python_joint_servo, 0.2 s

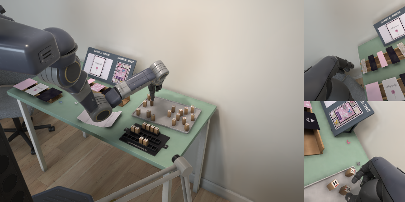R joints 9 35 32 74 15 -87 -62, 551 -353 61, 0 0 -100, 91 42 0, 11, tips 15 28 124, 15 66 125, 6 43 74, -10 40 66, -21 39 59. L joints 70 72 -52 111 66 -98 24, 455 330 321, 0 0 -100, -100 0 0, 96, tips 15 12 123, 21 -106 124, 4 -106 125, -13 -107 122, -28 -104 102. Torso joints 499. Base. Camera -504 -684 801, 78 25 -57, 30 -95 0
right.servo_j([0.153, 0.617, 0.566, 1.287, 0.259, -1.526, -1.089])
right.gripper.move(0.011)
right.move_thumb(0.015, 0.028, 0.124)
right.move_index(0.015, 0.066, 0.125)
right.move_middle(0.006, 0.043, 0.074)
right.move_ring(-0.010, 0.040, 0.066)
right.move_little(-0.021, 0.039, 0.059)
left.servo_j([1.229, 1.262, -0.903, 1.937, 1.144, -1.715, 0.419])
left.gripper.move(0.096)
left.move_thumb(0.015, 0.012, 0.123)
left.move_index(0.021, -0.106, 0.124)
left.move_middle(0.004, -0.106, 0.125)
left.move_ring(-0.013, -0.107, 0.122)
left.move_little(-0.028, -0.104, 0.102)
torso.move(0.499)
base.move(0.000, 0.000, 0.000)

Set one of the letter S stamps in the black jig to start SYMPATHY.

right.servo_j([0.176, 0.609, 0.530, 1.285, 0.282, -1.520, -1.077])
right.move_middle(0.006, 0.043, 0.073)
right.move_ring(-0.010, 0.041, 0.066)
right.move_little(-0.021, 0.039, 0.058)
left.servo_j([1.229, 1.260, -0.905, 1.937, 1.142, -1.714, 0.419])
